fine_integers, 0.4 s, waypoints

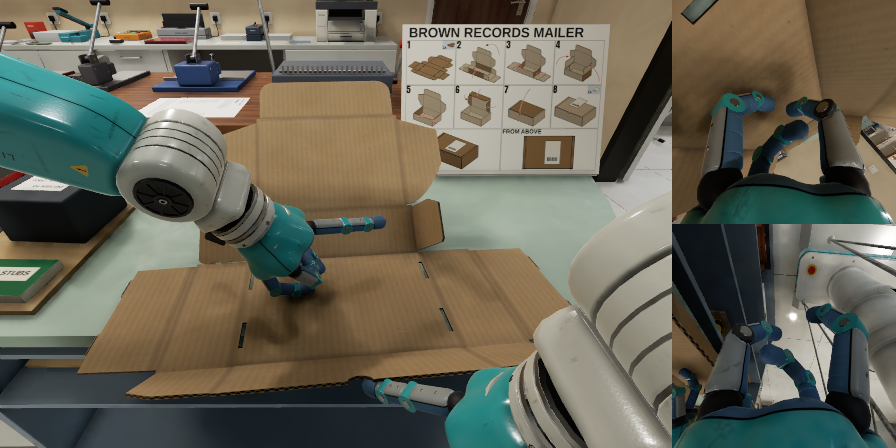R 247 -90 759, 11 13 -99, -75 66 1, 0, tips 0 -12 120, 39 0 123, 0 -17 87, -89 0 115. L 452 26 763, 26 -51 -82, 92 38 6, 0, tips 0 12 119, 22 0 119, 0 17 87, -98 0 107. Base. Head 1 35. Camera 163 2 1049, 81 2 -58, 3 -100 0
24741,-9042,75875,-12349,27202,1175,0,0,-1223,11954,3941,0,12341,0,-1669,8693,-8879,0,11478,45194,2648,76319,14496,21309,-3863,0,0,1242,11943,2165,0,11938,0,1680,8716,-9773,0,10713,0,0,0,251,6190

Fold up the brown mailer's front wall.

30169,-8800,79229,-13140,29014,-160,0,0,-1318,12043,3922,0,12301,0,-1643,8675,-9673,0,10711,45065,2725,75626,14437,21298,-3957,45,0,1310,12020,3461,0,12285,0,1650,8784,-9793,0,10588,-4,2,1,248,6190
